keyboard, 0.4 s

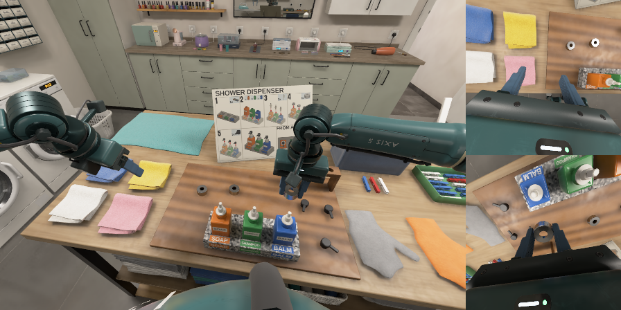R 153 407 316, 1 100 2, -97 0 25, 36. L -267 342 337, 13 91 39, 95 0 -31, 68. Base. Camera 580, 0 66 75, 100 0 0

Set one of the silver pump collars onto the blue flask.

R> a13 r20 s50 q35 x36
